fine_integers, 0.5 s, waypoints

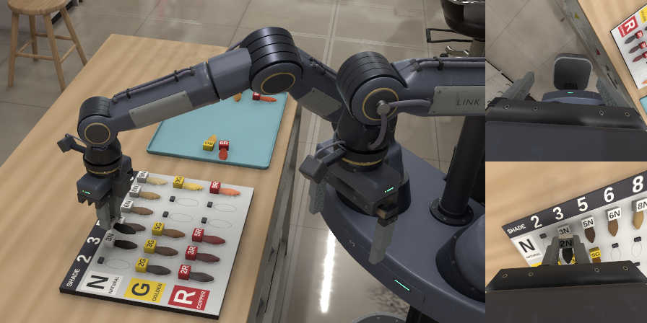R 587 -339 919, 0 0 -100, -88 -48 0, 23. L 432 109 1153, 0 0 -100, 0 -100 0, 110. Camera 952 540 1748, -49 -63 -59, -80 59 3
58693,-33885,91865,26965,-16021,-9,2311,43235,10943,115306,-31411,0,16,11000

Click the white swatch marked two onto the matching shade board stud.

62942,-30418,89313,28798,-12552,-2,0,43209,10920,115310,-31409,19,28,11000
